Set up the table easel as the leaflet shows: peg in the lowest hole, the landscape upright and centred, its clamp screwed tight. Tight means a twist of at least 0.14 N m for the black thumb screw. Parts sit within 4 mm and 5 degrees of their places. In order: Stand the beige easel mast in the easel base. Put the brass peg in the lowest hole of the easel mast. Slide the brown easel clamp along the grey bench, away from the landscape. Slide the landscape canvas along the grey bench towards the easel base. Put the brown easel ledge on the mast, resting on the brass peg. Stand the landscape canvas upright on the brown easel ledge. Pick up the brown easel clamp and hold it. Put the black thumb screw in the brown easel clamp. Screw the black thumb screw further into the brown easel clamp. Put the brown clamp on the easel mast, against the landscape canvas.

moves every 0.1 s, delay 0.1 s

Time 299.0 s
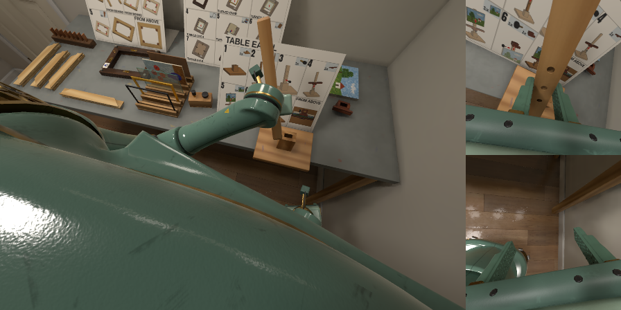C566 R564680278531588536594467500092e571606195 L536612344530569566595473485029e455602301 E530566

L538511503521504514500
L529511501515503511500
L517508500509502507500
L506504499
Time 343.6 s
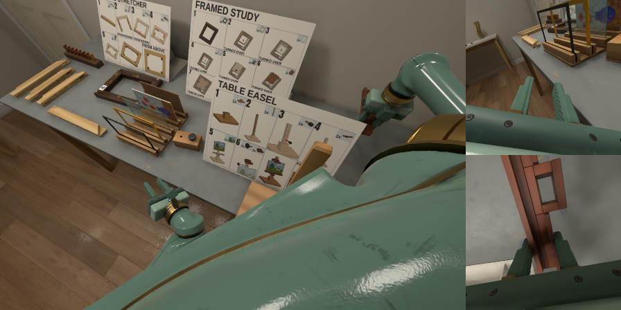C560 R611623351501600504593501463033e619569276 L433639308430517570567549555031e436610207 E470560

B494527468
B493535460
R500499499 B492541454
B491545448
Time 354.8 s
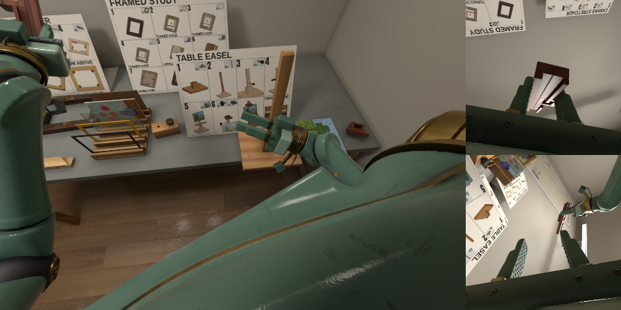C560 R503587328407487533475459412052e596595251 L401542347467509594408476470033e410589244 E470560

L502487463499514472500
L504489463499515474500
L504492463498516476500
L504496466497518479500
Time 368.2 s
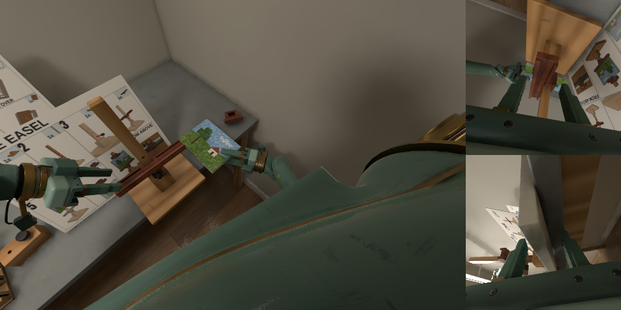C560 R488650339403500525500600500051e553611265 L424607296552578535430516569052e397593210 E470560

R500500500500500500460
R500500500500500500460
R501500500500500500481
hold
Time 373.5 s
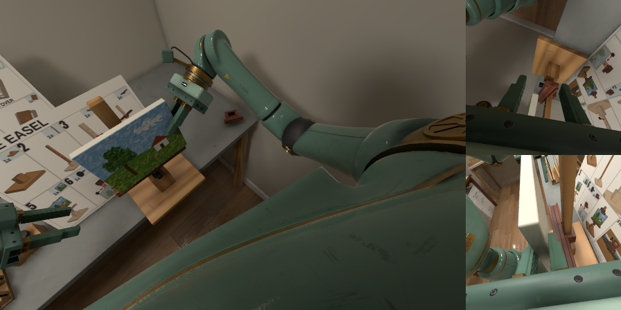C560 R454590322446549432429516568016e538589317 L412604271551577538427515567052e394586182 E470560

R483512509
R493512504500500500500
R500512500
R501508499
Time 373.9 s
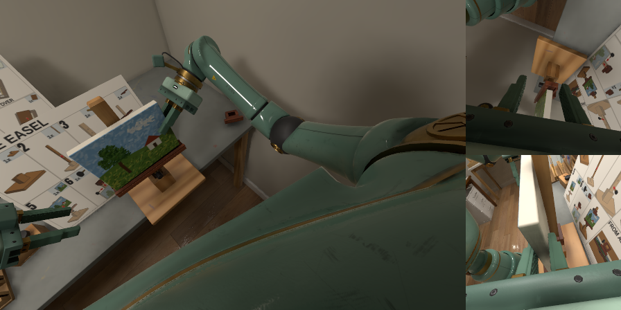C560 R451595324446549432429516568016e533589317 L412604271551577538427515567052e394586182 E470560

hold
R500499500
hold
R501499500500500500521
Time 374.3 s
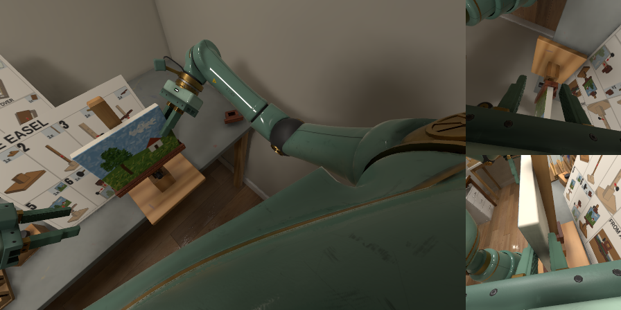C560 R451596323446549432429516568016e534589316 L412604271551577538427515567052e394586182 E470560

hold
hold
hold
R501499501 L497501500499499501503
R505496506 L479507500494497505503
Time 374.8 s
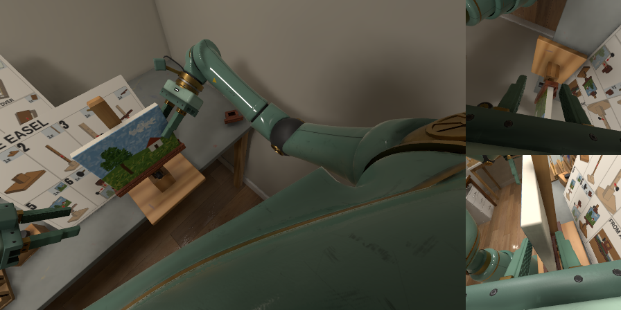C560 R451596324446549432429516568037e534589316 L411604271551577538427515567052e393585182 E470560

R510491512e504495507 L460514500489496510495
R516485519e508490512 L452516497487496512500
R520485525501501499508 L450515493487497512500
R524503530506503493500 L451514490488497513500e488487509
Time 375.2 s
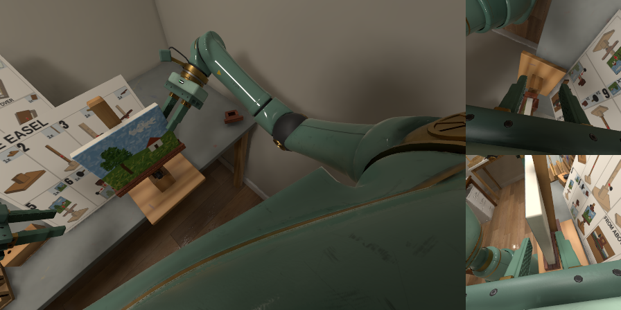C560 R456591330446550432429516569037e538585322 L394610270537589526422515560051e386578186 E470560

R527524531511505486507 L451514489489497514500e492492509
R527532532514506482500 L451515490490498513500e494495511
R527533533515507482509 L450515493490499513503e495498514
R527533533515507483500 L450516497491499514500e498502519
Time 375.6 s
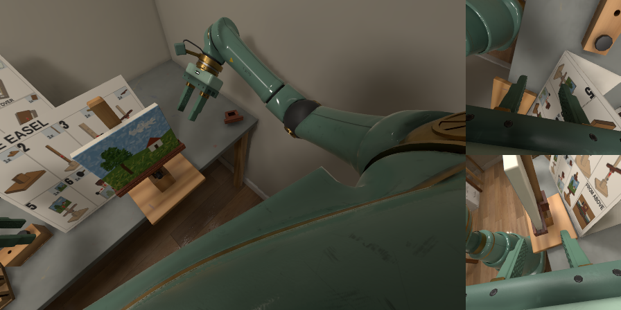C560 R467601345454571447438518577062e543582326 L372617265519597512417510556051e383576192 E470560

R528532533516507483508 L453516500492499514497e501505521
R528531533516508484500 L463513502494499511500
R528532533516509485508 L474510503496500508500
R528531533517509485500 L487506502498500505500
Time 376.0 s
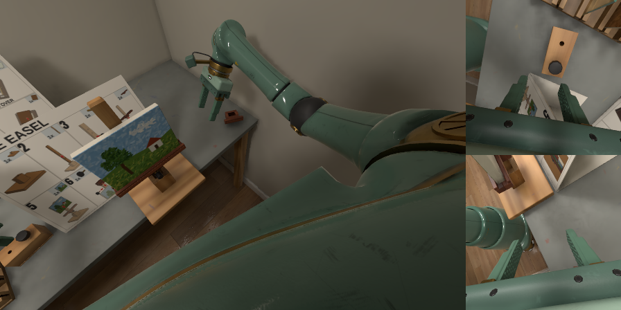C560 R480616360469590470452512587078e547583325 L354623266503600501416502554049e383577200 E470560

R528531533517509485500
R528530533518509485500 L500499500
R527528532518509486500 L500499500
R522523527515507490500
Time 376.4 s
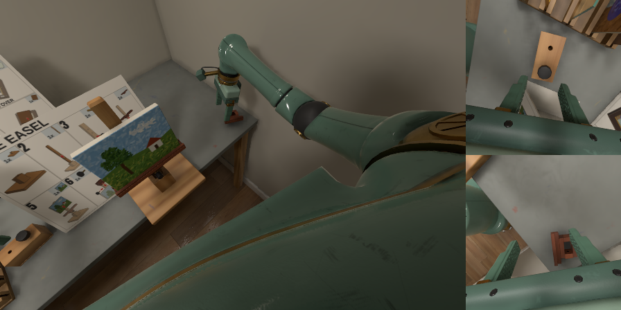C560 R493631376490600501467496594078e549584324 L351624266500600499416500554049e383578201 E470560

R516516519511505493500
R508508510506503496500
hold
hold
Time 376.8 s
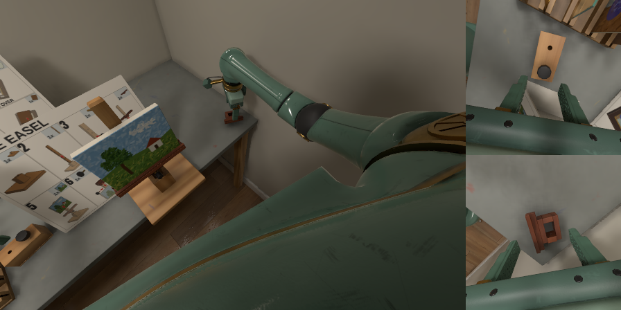C560 R498636382498599511472489595078e549585324 L352624266500600500416500554049e383578201 E470560

hold
hold
hold
R499515501500500501500
R497530503
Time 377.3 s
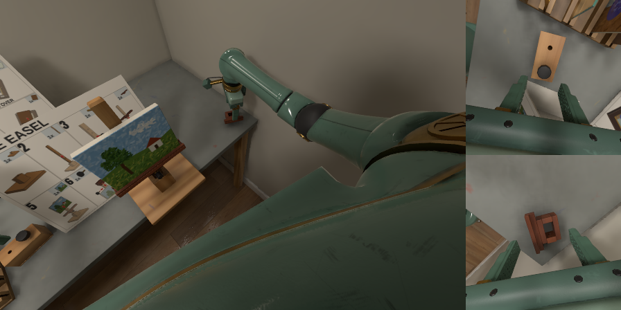C560 R497638382497599511472489595078e549585323 L352624266500600500416500554049e383578201 E470560

R497532503501500501500
R499527503
R500517501
R500507501
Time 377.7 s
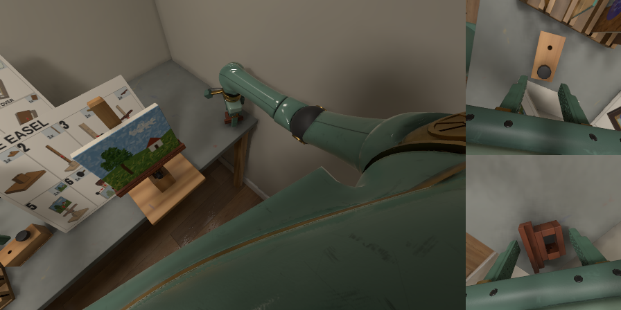C560 R496650383496599511472488595078e546586322 L352624266500600500416500554049e383578201 E470560

R499502500
hold
hold
R501500500500500500460
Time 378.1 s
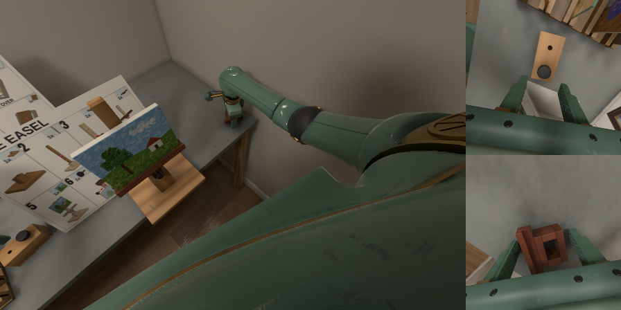C560 R496651383496599512472488595078e545586322 L352624266500600500416500554049e383578201 E470560

R501500500500500500460
R500499500500500500460
R500499499500500500490
R500500499500500500490
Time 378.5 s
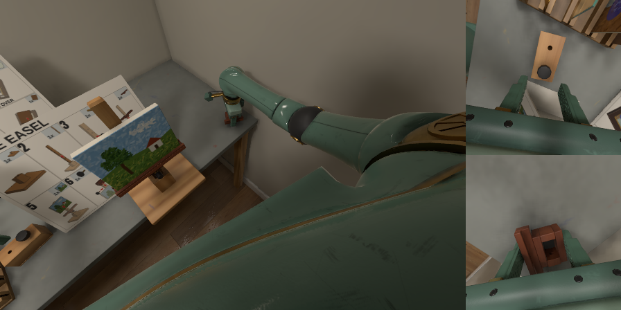C560 R496651383496599512472488595056e545586322 L352624266500600500416500554049e383578201 E470560

R501500500500500500490
hold
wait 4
R500494500 L500516501
R500487500 L499531502501501500500
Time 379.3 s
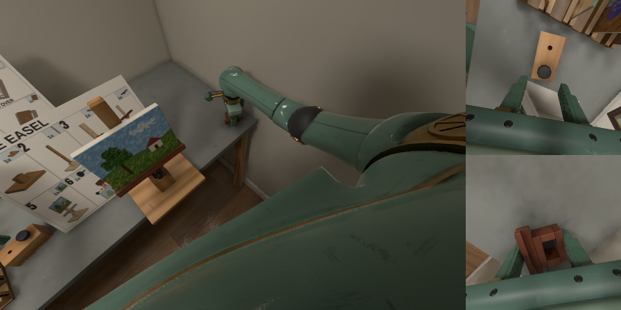C560 R496650383496599512472488595056e545586322 L351625266499600500416500554049e384579201 E470560

R500476499 L499533501
R501469499 L499528500
R501478500 L500518500500500501500
R500492500 L501509499
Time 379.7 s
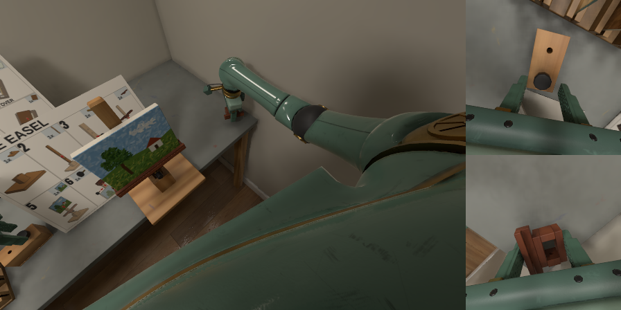C560 R496640383496599512472487595056e548585323 L351638267500600500416500554049e387583203 E470560

hold
hold
hold
L500499500500500500460
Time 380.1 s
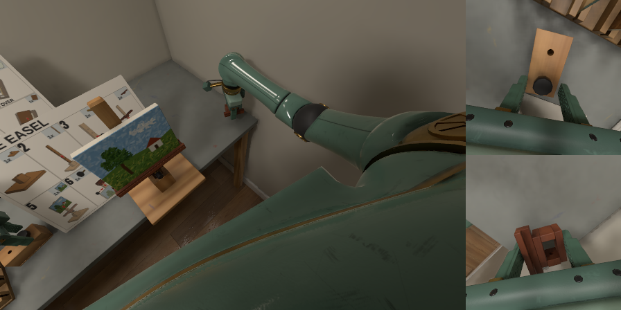C560 R496639383496599512472488595056e548585324 L351639267499600500416499554049e387584203 E470560

L500500500500500500460
L500500500500500500460
hold
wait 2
R501491489499519503500 L500495499
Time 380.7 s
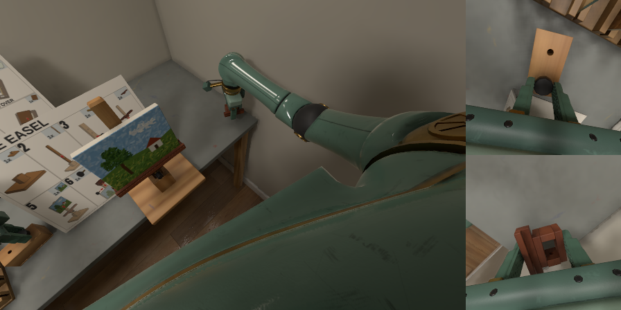C560 R496639383496599512472488595056e548585323 L351639267499600500416499554028e387584203 E470560

R503482478498538506500e511517485 L500490499
R505481472498543508500e512520481 L501485499
R506485470497543508500e511519479 L501481500
R507489470496543509500 L500479500
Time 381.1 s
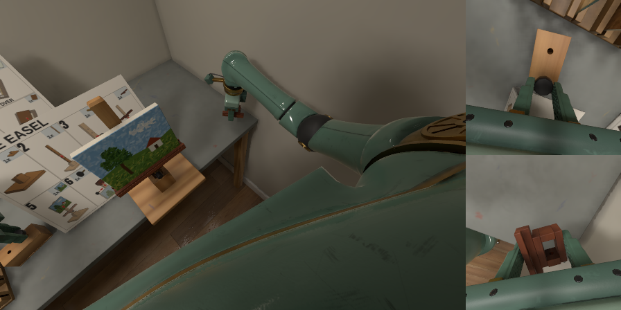C560 R498632372492599513533491594056e553593316 L351633267499600500416499554028e386582202 E470560

R507492469495543510500 L504480498499499499500
R508495467494543511500 L520480489495494498500e495492489
R509497466493542512500 L539480479491489497500e493488481
R510499466492541512500 L548480476489486496500
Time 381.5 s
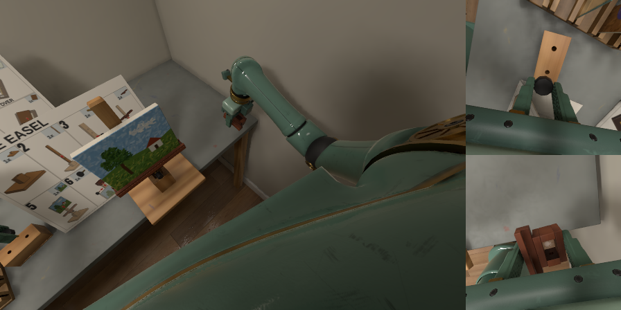C560 R501629360484598513579505561056e559601303 L357625263500600496413502549028e383577197 E470560

R511501466491541512500e510517461 L550481478489484496500
R510503466490540513500e508516456 L551482481489483496500
R511504466489539514500e508514453 L552482484488483496500
R512505466488538514500e507512451 L553482487489482497500
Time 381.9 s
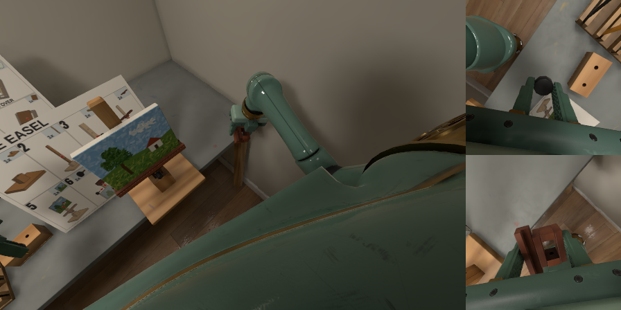C560 R506630343471595512595530495056e563608285 L382616254508598480403512522028e377567193 E470560

R511506467487537515500e504509448 L554482490489481498500
R511506468486535515500e502505446 L555483493490480498500
R512507468485534515500e499501445 L554484497490479498500
R512507469484533516500e497497445 L555486501491479499500
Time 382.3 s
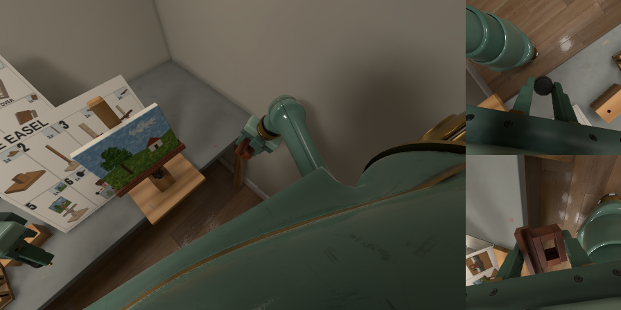C560 R511632331458590513573542446056e564610261 L403610251516594471401515495028e374561199 E470560

R512508471483532517500e495493447 L556487504491478499500
R512508471481530517500e493490452 L556488508492478499500
R511508473481528517500e501488458 L555490512492477499500
R509506479484522514500e511488470 L555493515493476499500
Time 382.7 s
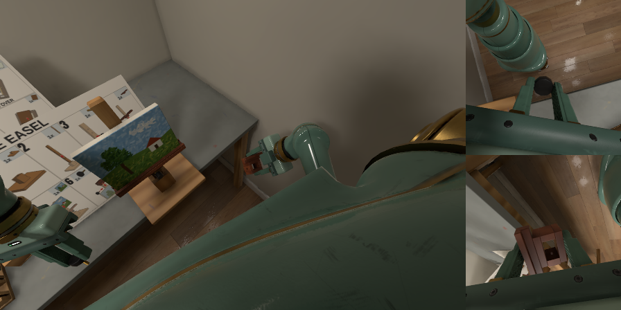C560 R517636316440579513520531407056e563606239 L430604255528590466410512457028e375563212 E470560

R507504486488515510500e509491481 L555495518493476499500
R504502493493508505500 L554497522494476499500
L553499525495476498500e519518532
L552502527495475497500e523522528
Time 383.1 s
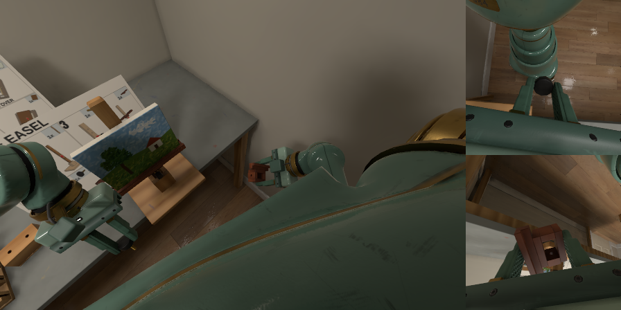C560 R519637313435575514504521402056e565603234 L453603263541586470432507427028e382569228 E470560

L551505529496475496500e525523524
L549508531497475496500e527524520
L547511533497476495500e530526515
L545514535497476493500e532528511
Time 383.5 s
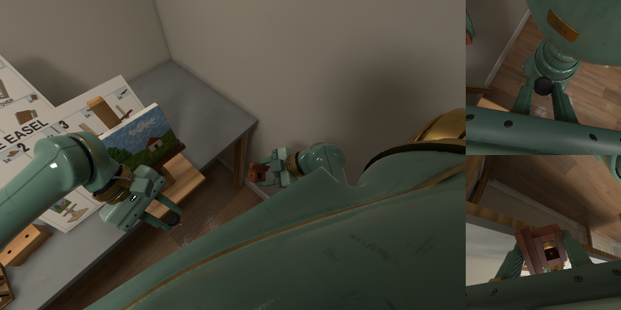C560 R519637313435575513504521402056e565603234 L474607277554582481462504407028e394580238 E470560

R500500499 L544516536498476493500e533529506
L542518537499477492500e535529501
L539520538499477491500e537529497
L536524538500478490500e539529493
